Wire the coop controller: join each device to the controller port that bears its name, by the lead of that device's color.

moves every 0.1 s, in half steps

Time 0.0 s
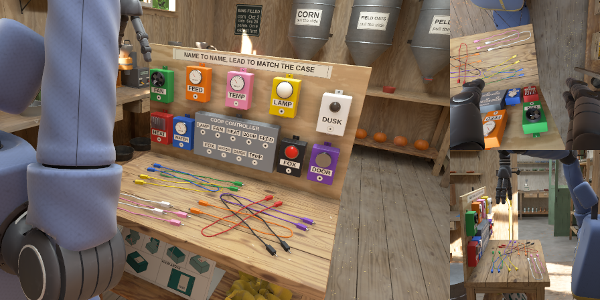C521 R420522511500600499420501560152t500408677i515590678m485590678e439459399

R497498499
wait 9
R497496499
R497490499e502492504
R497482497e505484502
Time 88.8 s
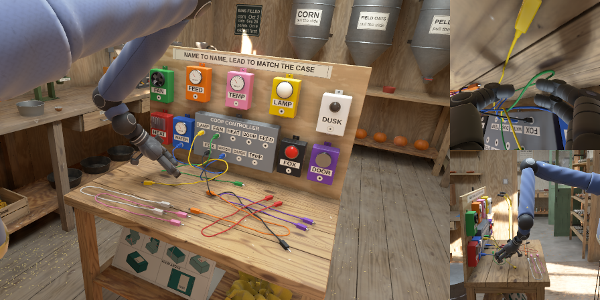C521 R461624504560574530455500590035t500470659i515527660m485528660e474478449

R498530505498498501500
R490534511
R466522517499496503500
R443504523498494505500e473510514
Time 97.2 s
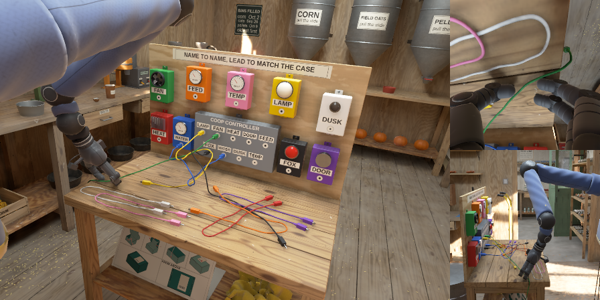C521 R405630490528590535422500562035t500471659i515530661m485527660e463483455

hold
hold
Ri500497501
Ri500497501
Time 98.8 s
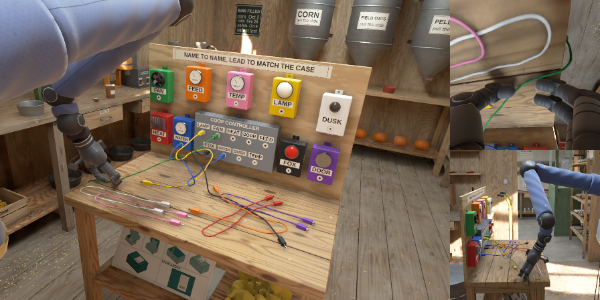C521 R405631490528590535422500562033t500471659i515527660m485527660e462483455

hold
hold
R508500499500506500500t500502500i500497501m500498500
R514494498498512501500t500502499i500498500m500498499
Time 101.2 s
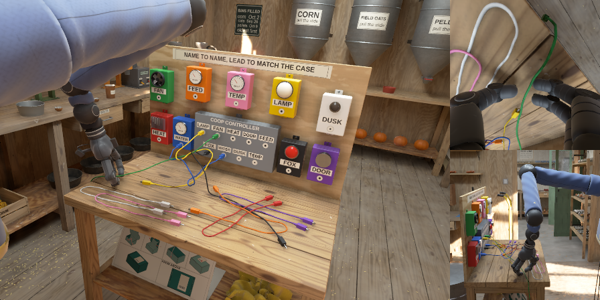C521 R411630489529595509474499597024t500476659i515522660m485522660e470488453

R475496502498520505500t500502500i500498500m500497500
R469496505499524507500t500503498i500497499m500498499e479494507
R468496506499526507500t500499500i500500501m500500501e468476508
R468494506499526507500t500503499i500498499m500498499e481492506
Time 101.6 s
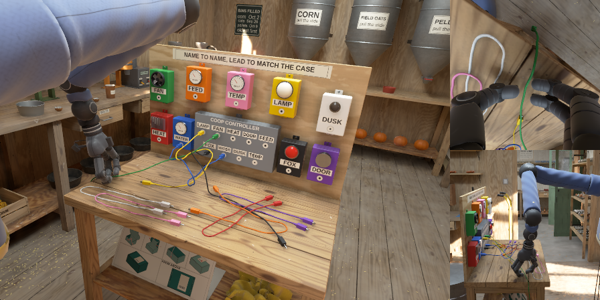C521 R405629490526597502493499600020t500478658i515520660m485521660e466486454

R469496505499524507500t500499501i500500501m500500501
R473496503499522507500
R477496503500520504500
R483498501500516504500
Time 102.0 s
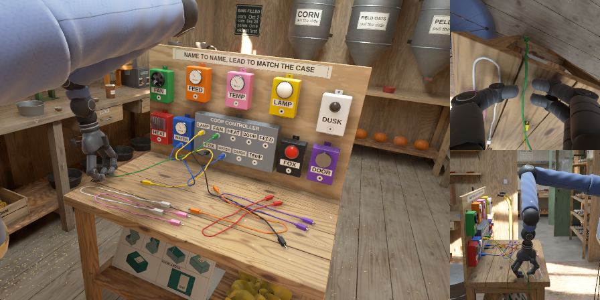C521 R400629491522598498508500600020t500478658i515520660m485521660e465489455

R488498499
hold
hold
hold
R500504500t500505501i500495500m500495500
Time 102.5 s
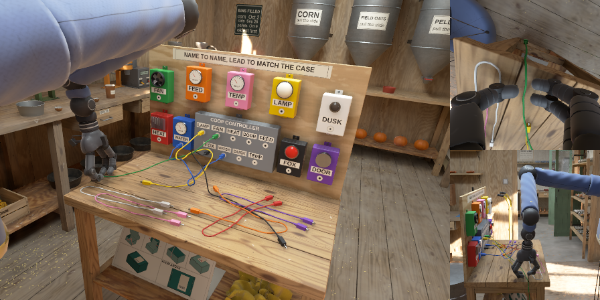C521 R399629491521598498511500599020t500478658i515520660m485521660e466490455

R500508500
R499506498t500505500i500495500m500494500
Rt500504500i500494500m500494500
Rt500503500i500495500m500494500
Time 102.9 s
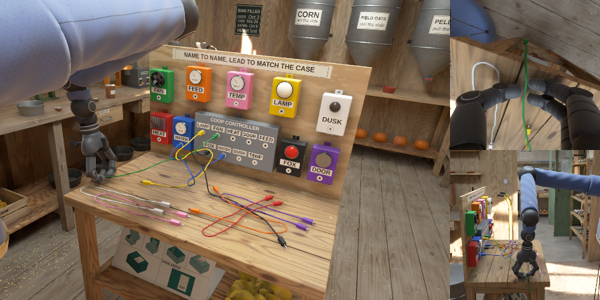C521 R399630491521598498511500599009t500483659i515515660m485514661e466491455

Rt500503500i500494500m500494500
Rt500504499i500494499m500494499
Rt500505499i500494499m500494499
Ri500494499m500494499
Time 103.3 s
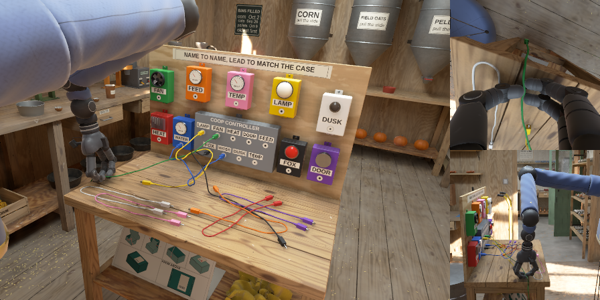C521 R399630491521598498511500599000t500487659i515508661m485508660e466491455

Rt500505500i500494500
Rt500504497i500497498m500497498
Rt500512492i500491494m500491494
Rt500518487i500485490m500485490
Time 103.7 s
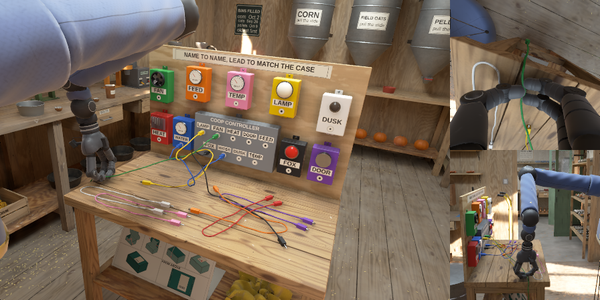C521 R399630491521598498511500599000t500489659i515506660m485506660e466491455

Rt500519487i500484490m500484490
hold
Rm500487492
hold
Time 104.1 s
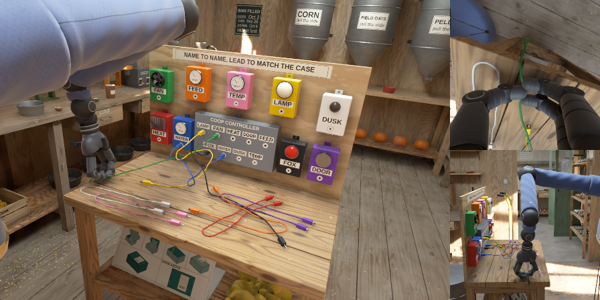C521 R399630491520598498511500599000t500492657i515504659m485503658e466491455

hold
hold
hold
hold
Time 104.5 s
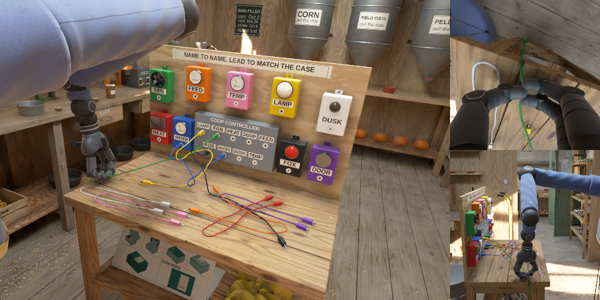C521 R399630491520598498511500599000t500492657i515504659m485503658e466491455

hold
hold
hold
Rt500512491i500490493m500491494
Rt500500497i500503498m500504499
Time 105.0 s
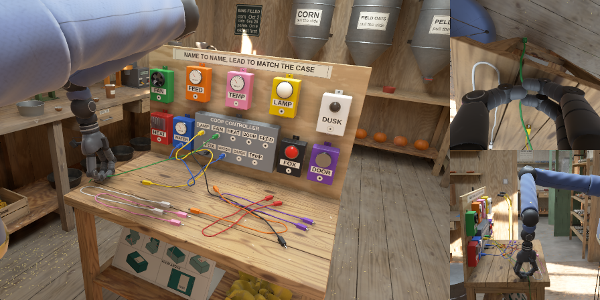C521 R399630491520598498511500599000t500492657i515504659m485503658e466491455

Rt500488501i500514501m500515502
Rt500485502i500517502m500519503
Rt500484503i500517502m500518503
Rt500493502i500508501
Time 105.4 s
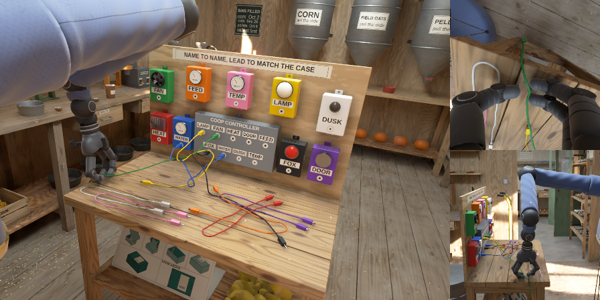C521 R399630491520598498511500599019t500478658i515520660m485520660e466491455

Ri500502500m500503500
Rt500501500m500499500
hold
Rm500498500
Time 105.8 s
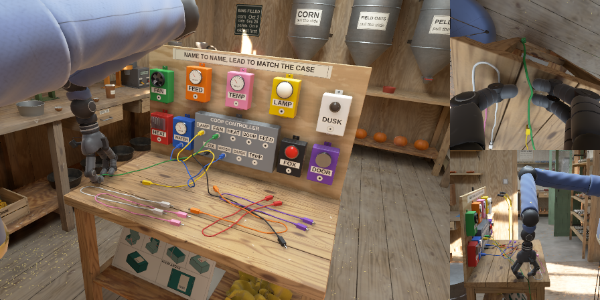C521 R399630491521598498511500599024t500477659i515522660m485523660e466491455

R502498499500498500500
R510498498501496502500
R523498497500492504500
R533498496499488507500
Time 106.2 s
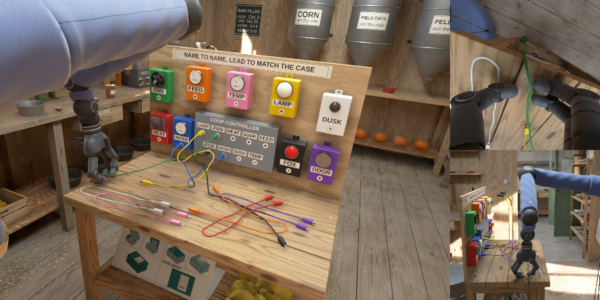C521 R402630491519598498508500600023t500477659i515522660m485522660e470490454

R542500496500482511500e563496470
R551502497501478513500e571490462
R550502495500480511500e569500463
R540502495500484509500e560504467
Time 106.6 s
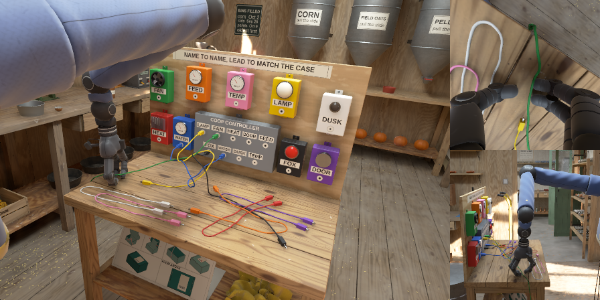C521 R411631491512599500494500600023t500477659i515522660m485522660e484489447

R529502496501488506500
R519500498500492504500
R511500500499494503500
R502500499
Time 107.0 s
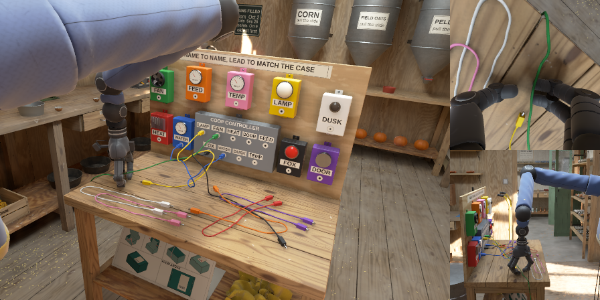C521 R417632490507600501485500599023t500477659i515522660m485522660e490489442

hold
hold
Rt500505500i500495500m500495500
hold
Ri500495500m500495500
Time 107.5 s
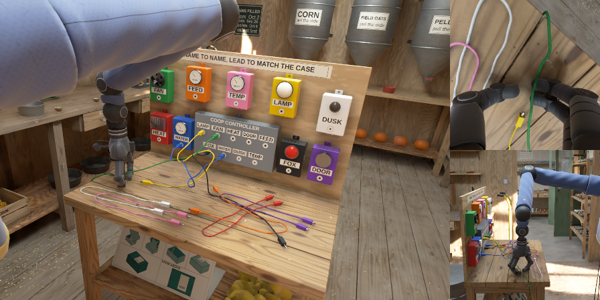C521 R417632490507600501485500599016t500480659i515519660m485518660e491489442

Rt500503500i500495500m500494500
Rt500503500i500495500m500495500
Rt500503500i500495500m500494500
Rt500504500i500495500m500494500
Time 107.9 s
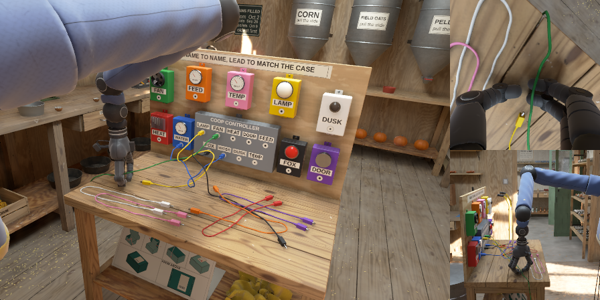C521 R417632490507600501485500599007t500484659i515513660m485512660e491489442

Rt500504500i500495500m500494500
Rt500504500i500495500
Rt500504500
Rt500505500
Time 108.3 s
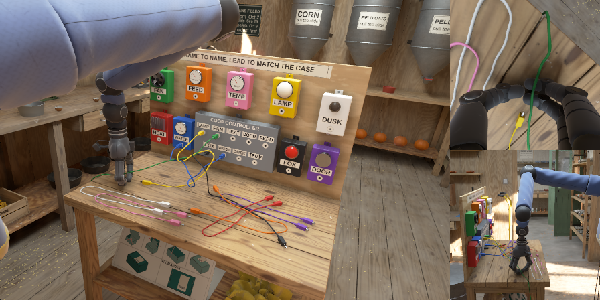C521 R417632490507600501485500599000t500488659i515508660m485507660e491489442

Rt500503498i500498499m500497498
Rt500508494i500493496m500493495
Rt500512491i500488493m500489493
Rt500516488i500486491m500485491
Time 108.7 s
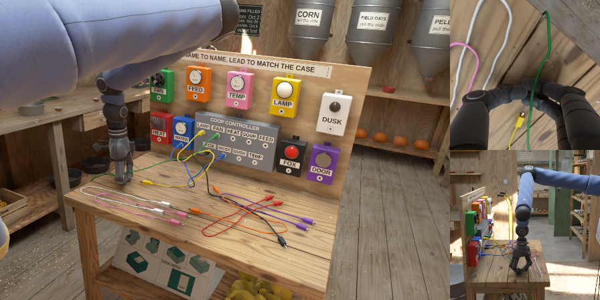C521 R417632490507600501485500599000t500493656i515504658m485504658e491489442

Rt500514490
R496496500i500488493m500487493
R491488500t500513491m500487493
R484480498
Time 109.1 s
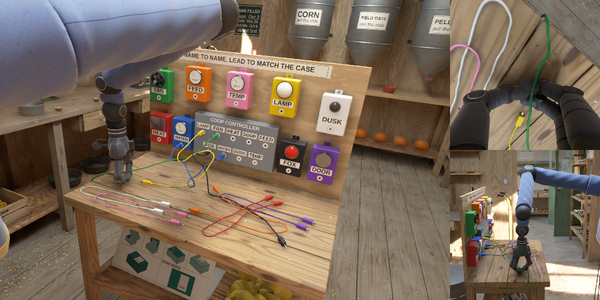C521 R416630490507600501485500599000t500494655i515502657m485502658e490489442

R476470500502498499500t500514491
R468460501501496497500
R459450501499494498500e472468510
R456442500499494498500i500488493m500487492e470458507
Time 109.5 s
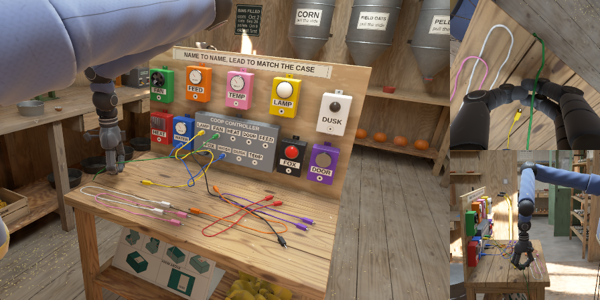C521 R409621490508600501482500598000t500494656i515502658m485502658e486483444

R458436499501494497500
R462434497501494497500
R466432498500494500500
R471432500500494500500e482456495
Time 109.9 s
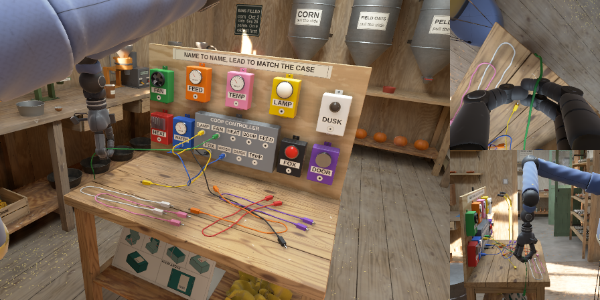C521 R403608490509600503478499598000t500494656i515502658m485502658e481473444

R475430498499494498500e480452494
R477428497499494498500e484454489
R484428498499494498500e489454485
R498432501499496498500
